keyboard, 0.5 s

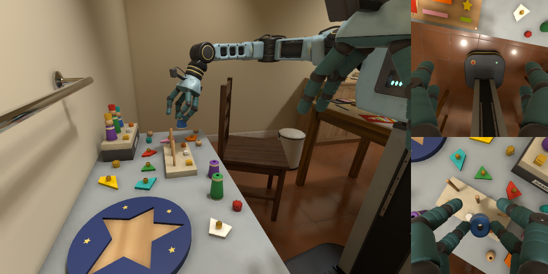R -88 201 662, -35 87 -35, -70 0 72, 42, tips 19 -29 131, 19 29 131, -19 22 134, -19 -21 133. L 189 72 238, 0 100 0, -39 0 92, 112, tips 19 66 131, 19 -66 131, -19 -66 131, -19 66 131. Base. Camera 368, 1 39 92, 100 -2 0

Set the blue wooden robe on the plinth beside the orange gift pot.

R> a23 f13 w15 q5
